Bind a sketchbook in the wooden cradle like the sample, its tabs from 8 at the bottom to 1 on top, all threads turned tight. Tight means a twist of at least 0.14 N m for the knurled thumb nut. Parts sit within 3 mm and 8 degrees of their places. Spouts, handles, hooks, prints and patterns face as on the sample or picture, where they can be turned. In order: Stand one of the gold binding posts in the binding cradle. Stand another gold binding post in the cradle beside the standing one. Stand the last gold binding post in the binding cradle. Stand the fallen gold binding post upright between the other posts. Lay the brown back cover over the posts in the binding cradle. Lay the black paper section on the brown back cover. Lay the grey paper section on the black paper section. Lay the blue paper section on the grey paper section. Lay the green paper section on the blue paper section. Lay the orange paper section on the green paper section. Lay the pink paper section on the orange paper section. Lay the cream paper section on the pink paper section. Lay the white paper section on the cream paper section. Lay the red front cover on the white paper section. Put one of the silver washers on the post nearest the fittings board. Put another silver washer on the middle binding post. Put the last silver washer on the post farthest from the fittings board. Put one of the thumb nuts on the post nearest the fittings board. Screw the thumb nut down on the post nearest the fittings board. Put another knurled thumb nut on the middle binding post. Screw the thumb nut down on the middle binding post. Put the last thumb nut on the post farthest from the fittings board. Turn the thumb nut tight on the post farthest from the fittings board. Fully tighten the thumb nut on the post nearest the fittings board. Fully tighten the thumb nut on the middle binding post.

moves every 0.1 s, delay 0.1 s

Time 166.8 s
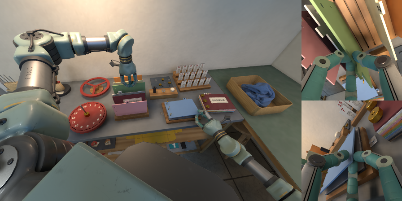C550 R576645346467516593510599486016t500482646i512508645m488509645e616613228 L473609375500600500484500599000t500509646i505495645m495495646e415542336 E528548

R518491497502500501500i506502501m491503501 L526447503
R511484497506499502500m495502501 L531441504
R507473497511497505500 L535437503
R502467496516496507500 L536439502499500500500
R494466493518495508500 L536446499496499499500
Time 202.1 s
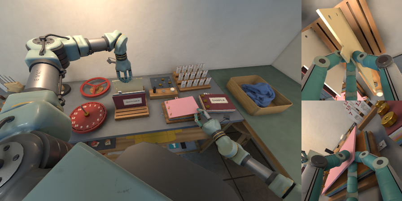C550 R572642347468511594513599493005t500488647i507506647m492506647e618609232 L462616391500600500484500599000t500509645i506496644m496496645e417548337 E528548

R525497495t500489499i513506499m489506499 L501442499
R523494496501499501500t500491500i512505500 L501438499
R516486497505499503500t500495500i508503500m490503500 L502436499
R508476497510497505500i503501501m493501501 L506437499
R503468496514496507500i500500501 L511439501
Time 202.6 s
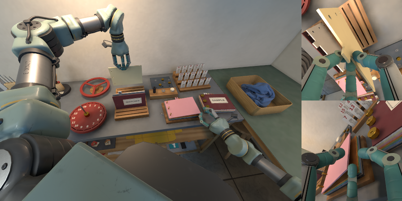C550 R581638346466511594513599493029t500478646i519511646m480512646e622604229 L463589392500600500484500599000t500509645i506496644m496496645e418534336 E528548

R495467493518494509500 L519443502499500500500
R486471491519494510500m501499500 L528448500498499499500
R478477489520493511500 L536459493495498499500
R474480489520494511500m502499500 L541471485491497498500
R471482488520494511500 L544486474486495498500
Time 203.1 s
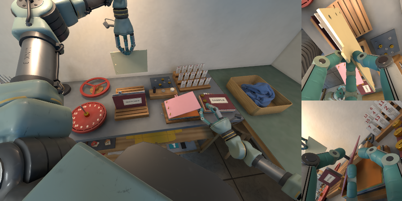C550 R577627343460484590500598517028t500478646i519511647m481512646e623603231 L473571391501600497483504598000t500509645i506496644m496496645e428524337 E528548

R470482488520494511500m500497501 L547497466481494497500
R470483488520494510500 L548505460479493497500
R470483489521494510500 L549508457478492496500
R470482489521494510500 L549509456478492496500
R471482489520494510500m499499500 L548509456477492496500
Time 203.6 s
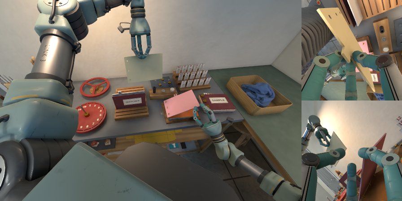C550 R564619338457453577483588544027t500478646i519511647m482510647e614612235 L493571376507595470475531592000t500509645i506496644m496496645e442523340 E528548

R471483490519494510500m500501500 L548509456477493496500
R473482492518495510500 L548509456477493496500
R475481497515496508500 L545509459479493497500
R479480501511497505500 L539508464482493497500
R485482504506498503500 L529505472486495498500
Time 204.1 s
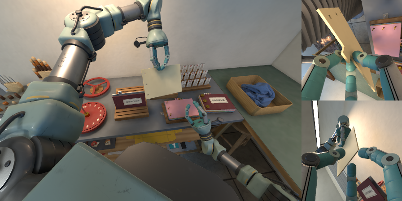C550 R553611335460430559468571563027t500478646i519511647m482510647e601619242 L513575358516580442468559574000t500509645i506496644m496496645e451533344 E528548

R490486505 L519503480491497498500
R495490503 L510501488495498499500
hold
hold
hold
